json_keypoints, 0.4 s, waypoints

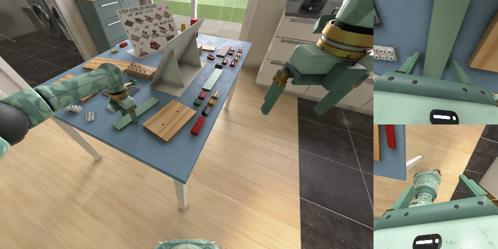R 413 -234 271, 0 0 -100, 0 -100 0, 110. L 627 260 13, 0 0 -100, -62 -78 0, 76. Base. Head 0 50. Camera 189 0 482, 64 0 -77, 0 -100 0
{"right": {"points": [413.5, -234.2, 390.7, 413.3, -169.3, 270.7, 413.3, -299.3, 270.7]}, "left": {"points": [626.7, 259.7, 133.0, 597.1, 222.6, 12.8, 656.7, 297.8, 13.2]}, "base": [0.0, 0.0, 0.000], "head": [-0.001, 0.874]}

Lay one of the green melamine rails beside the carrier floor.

{"right": {"points": [413.3, -234.2, 390.8, 413.2, -169.2, 270.7, 413.2, -299.2, 270.8]}, "left": {"points": [626.2, 259.6, 132.7, 609.2, 238.2, 12.6, 644.0, 282.1, 12.9]}}
